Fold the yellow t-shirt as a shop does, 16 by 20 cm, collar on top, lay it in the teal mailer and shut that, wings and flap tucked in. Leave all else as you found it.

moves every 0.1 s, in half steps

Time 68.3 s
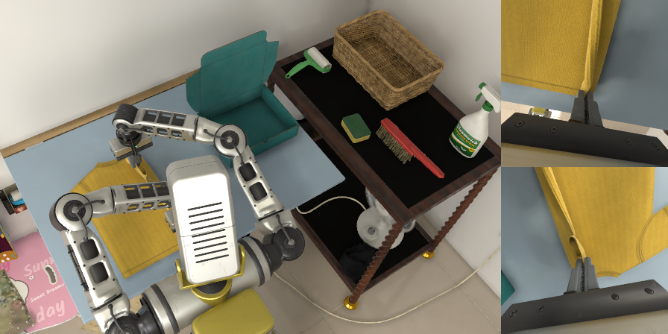C555 R438844483500600500417500445003e510788468 L481857436500600500584500555004e419782406

R459524474 L486506489
R465524476 L488508493
R468528479e469512482 L490510493
R473530482 L492510494
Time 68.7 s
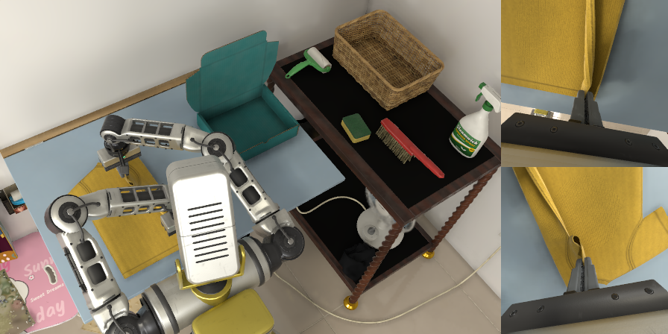C555 R431850478500600500417500445003e502792464 L479859434500600500584500555004e416783405

R476532485 L492510494
R481534488 L494510495
R484532491 L495510496
R490530493 L497510498
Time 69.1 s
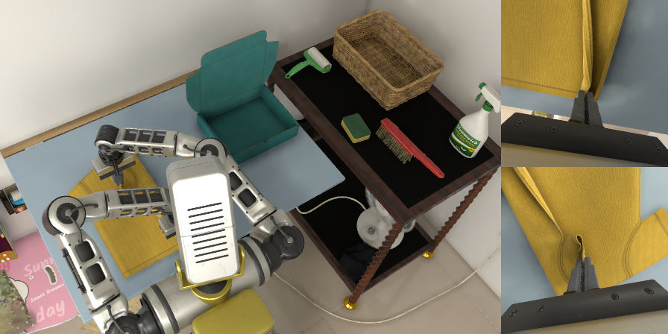C555 R427857475500600500417500445003e498796462 L478861433500600500584500555004e415783405

R494530495 L498510499
R495528496 L499510502
R497526498 L500508500
R498516499
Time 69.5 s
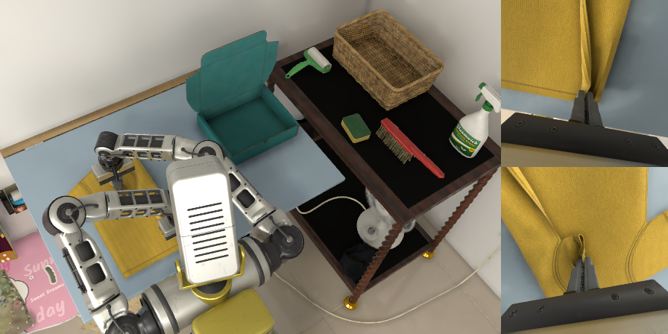C555 R426863475500600500417500445003e496799462 L477863433500600500584500555004e415784405

hold
hold
hold
R508482506 L503496502
R513464510 L506490505
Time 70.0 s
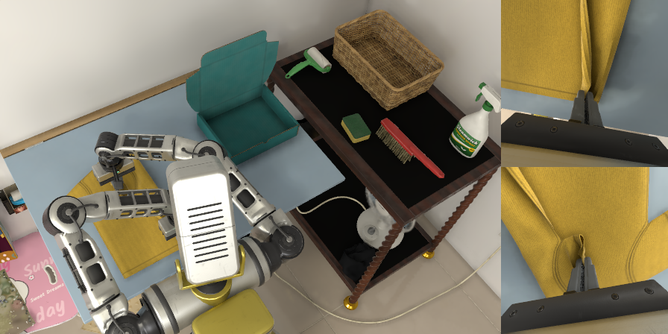C555 R427862475500600500417500445003e497799463 L477863433500600500584500555004e415784405

R513462512 L508490506
R513470512 L508490506e510492503
R514476511 L508492506e510492503
R514482511 L508494506e509494502
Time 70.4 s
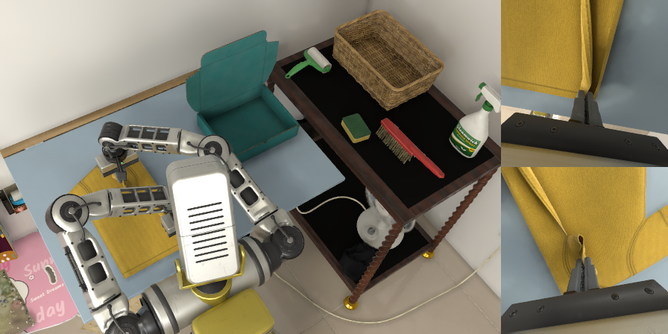C555 R429855478500600500417500445003e500795464 L479861434500600500584500555004e417783406

R515492514 L508496506
R515496514 L508496506
R513496512 L508498503
R511498508 L506500502
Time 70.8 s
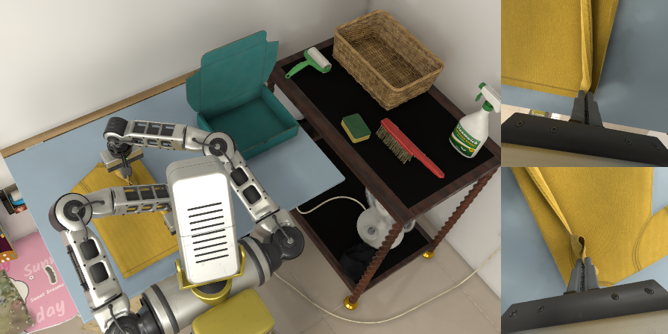C555 R433853481500600500417500445003e503794466 L481860435500600500584500555004e419783407

R505504504 L503502502
R500512500
R495522496 L498506499
R492530497 L497510498
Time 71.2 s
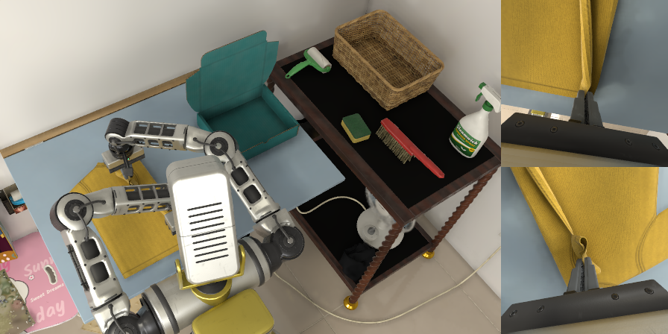C555 R433855481500600500417500445003e503795466 L481860436500600500584500555004e419783407

R488538493 L494512498
R486538492 L494512495
R490524493
L498502499
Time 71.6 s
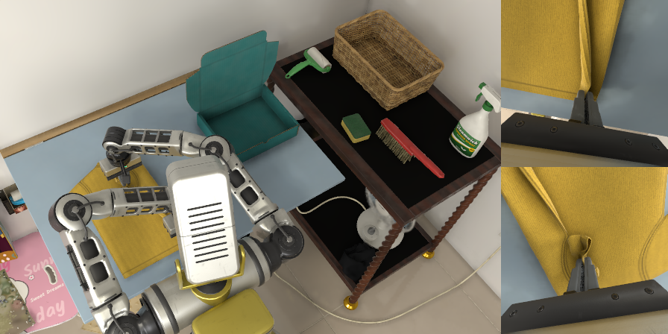C555 R431863479500600500417500445003e501799466 L480863435500600500584500555004e418784407

hold
R500500500
R500498500
R505482504
R510464507
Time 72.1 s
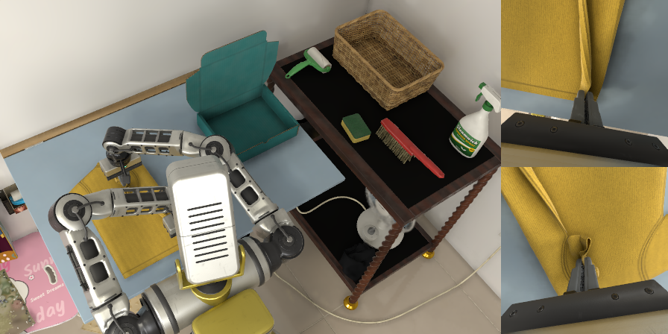C555 R431862479500600500417500445003e501798466 L480863435500600500584500555004e418784407

R513458510
R517462510e514474501
R520464513
R522466514
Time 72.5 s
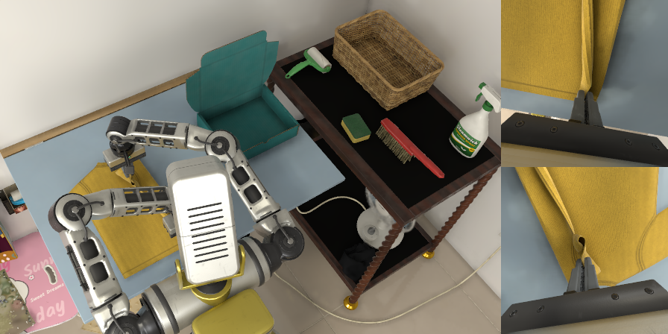C555 R435853482500600500417500445003e505792467 L480863435500600500584500555004e418784407

R525470516
R532470521
R538472523
R541474526
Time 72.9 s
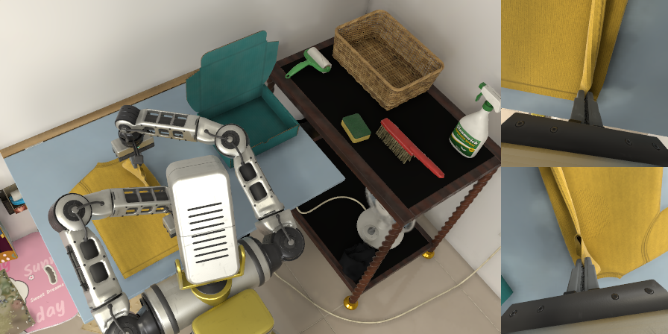C555 R442846486500600500417500445003e512789469 L480863435500600500584500555004e418784407

R541480526
R539488524
R539496524
R539500524
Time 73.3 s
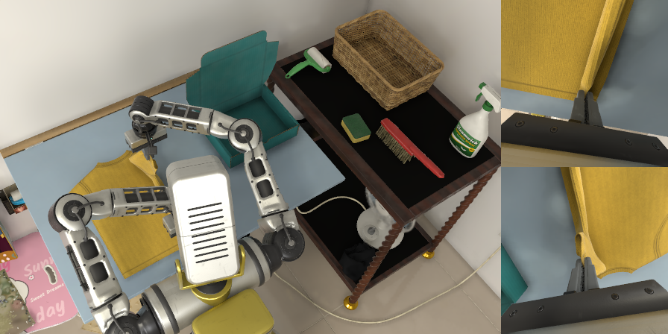C555 R450843492500600500417500445003e520787472 L480863435500600500584500555004e418784407

R539504524
R539506524e533494510
R538508523
R533508520
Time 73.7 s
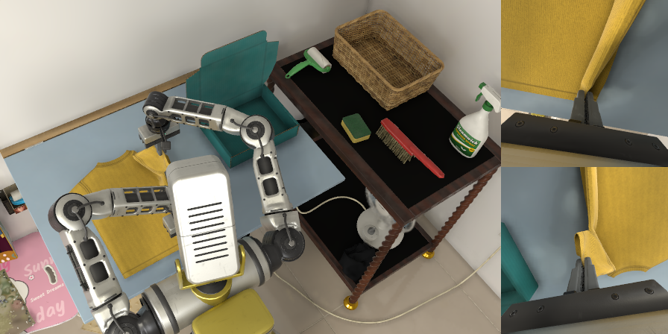C555 R459844497500600500417500445003e528786475 L480863435500600500584500555004e418784407

R524510515
R513508510
R502508501
R492508494
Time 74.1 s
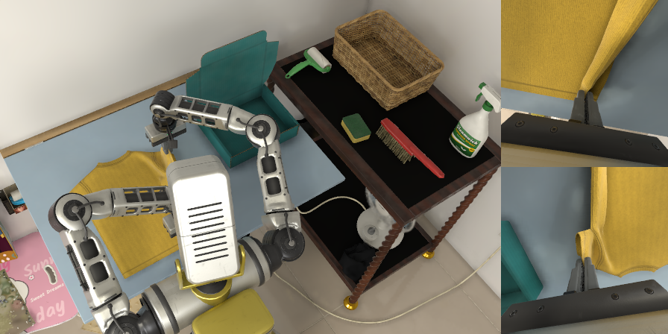C555 R462846499500600500417500445003e531787476 L480863435500600500584500555004e418784407

R481506488
R472506484
R467508480
R464508478
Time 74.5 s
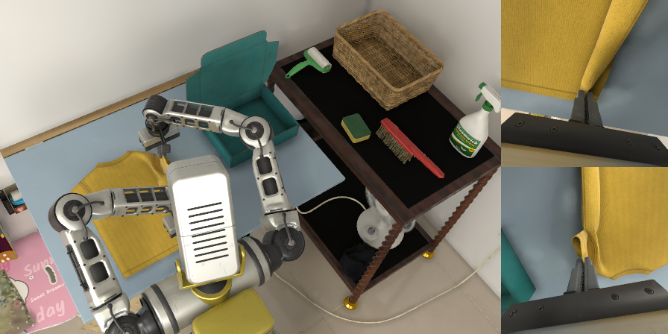C555 R458847496500600500417500445003e526788475 L480863435500600500584500555004e418784407

R462508477
R462510477
R462512477
R461514476
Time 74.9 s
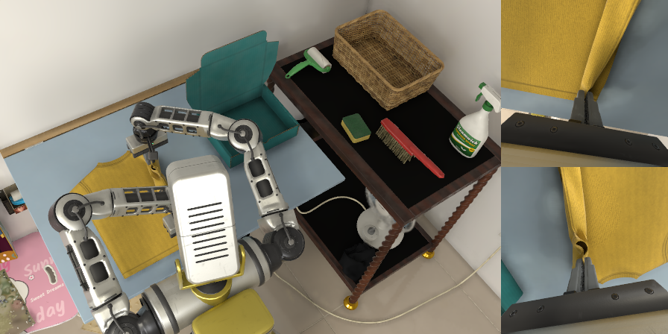C555 R450850491500600500417500445003e518790473 L480863435500600500584500555004e418784407

R459516474
R459518474
R462520477e463508482
R466520479
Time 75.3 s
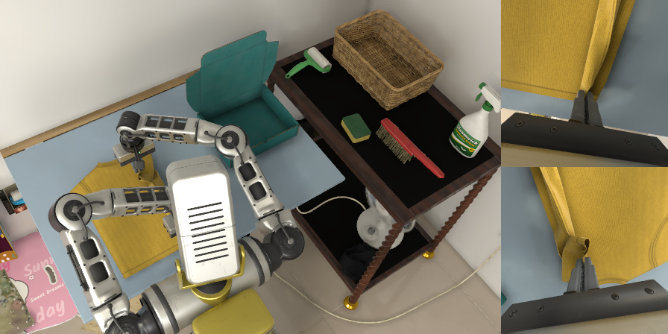C555 R441853486500600500417500445003e510792470 L480863435500600500584500555004e418784407

R472520481
R475520484
R478520486
R482520487
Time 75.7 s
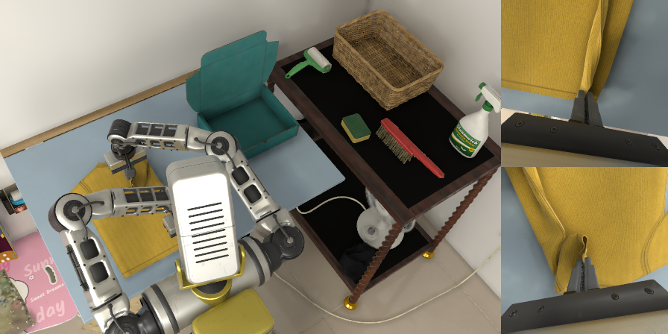C555 R434858481500600500417500445003e504795467 L480863435500600500584500555004e418784407

R486520489
R488518493
R492512497
hold
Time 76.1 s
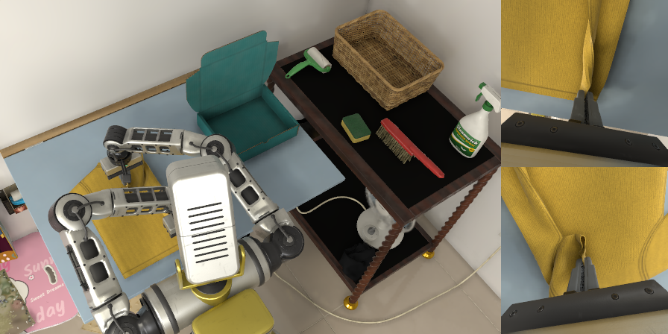C555 R431862480500600500417500445003e501798466 L480863435500600500584500555004e418784407

R500500500
hold
hold
R497500498
R494500495
